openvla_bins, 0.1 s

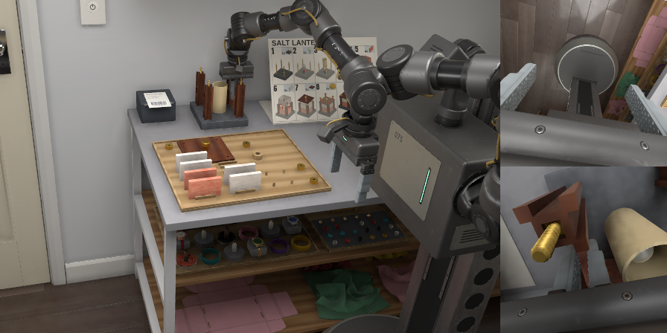R -54 -251 2131, -8 85 52, -95 10 -30, 11. L 206 32 1276, -8 85 52, -33 -51 79, 110. Base. Camera 982, 8 -85 -52

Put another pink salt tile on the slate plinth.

128 129 128 128 128 128 48 128 128 128 128 128 128 255 128 128 128
